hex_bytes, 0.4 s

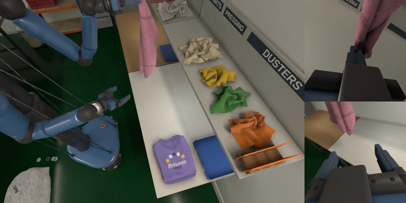R -195 677 463, 54 38 75, 81 1 -59, 92. L -76 337 754, 98 -1 22, -20 29 94, 4. Base. Camera 1002, -3 86 51, 100 3 0

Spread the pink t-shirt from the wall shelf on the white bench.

84D80E7E08018C27E306784F7FB8037F88127FDFFF800800800
